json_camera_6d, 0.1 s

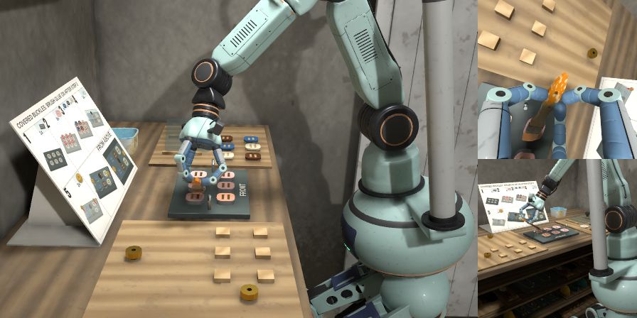R -103 56 1086, -16 96 -21, -99 -15 6, 17, tips 0 -23 132, 14 8 129, -6 9 129. Base. Camera 539, 3 -93 -36
{"arm": {"position": [-0.103, 0.056, 1.086], "rotation": [-0.030, -0.217, -0.976, -0.986, -0.153, 0.064], "gripper": 0.017, "thumb": [0.000, -0.023, 0.132], "index": [0.014, 0.008, 0.129], "middle": [-0.006, 0.009, 0.129]}, "base": [0.000, 0.000, 0.000]}

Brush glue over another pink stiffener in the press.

{"arm": {"position": [-0.127, 0.057, 1.085], "rotation": [-0.031, -0.216, -0.976, -0.986, -0.152, 0.064], "gripper": 0.002, "thumb": [0.000, -0.007, 0.123], "index": [0.011, -0.002, 0.124], "middle": [-0.008, -0.006, 0.124]}, "base": [0.000, 0.000, 0.000]}
